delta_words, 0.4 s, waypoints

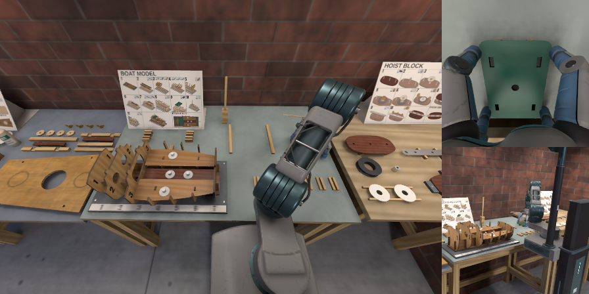R 440 682 554, 0 100 0, 72 0 70, 153, tips 0 -86 158, 86 0 158, 0 86 158, -86 0 158. Base. Head 0 52. Camera 665, 0 78 62, 100 0 0

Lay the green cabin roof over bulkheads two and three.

R left 1 up 19 close 15t500515503i476500504m500476504r524500504
